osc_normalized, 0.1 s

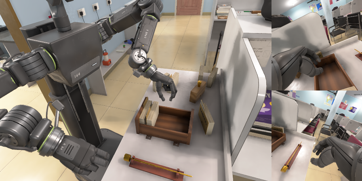R 502 -328 211, 10 41 -91, 99 0 11, 16, tips 13 25 104, 20 54 105, 5 54 105, -8 34 56, -18 33 50. L 540 25 160, 28 -25 -93, -91 -37 -18, 16, tips 13 -24 105, 20 -53 105, 6 -54 105, -8 -34 55, -18 -33 50. Base. Camera 736 -470 598, -46 66 -59, 85 52 -8

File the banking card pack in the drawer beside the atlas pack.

[0.000, 0.000, 0.000, 0.000, 0.000, 0.000, 0.60, 0.000, 0.000, 0.000, 0.000, 0.000, 0.000, 0.000, 0.000, 0.000, 0.000, 0.000, 0.000, 0.000, 0.000, 0.000, 0.113, 0.076, -0.008, 0.000, -0.015, 0.027, 0.60, 0.000, 0.000, 0.000, 0.000, 0.000, 0.000, 0.000, 0.000, 0.000, 0.000, 0.000, 0.000, 0.000, 0.000, 0.000, 0.000, 0.000, 0.000]
